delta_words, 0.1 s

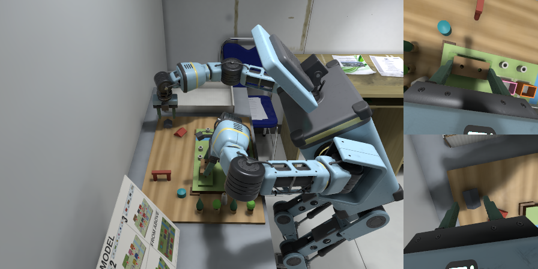R -176 880 1323, -1 98 21, 100 1 3, 56. L 10 864 956, -38 92 1, 3 0 100, 79. Base. Camera 952, -1 60 80, 100 1 0

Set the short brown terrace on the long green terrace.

R left 1 away 1 L right 1 down 5 away 1 close 5
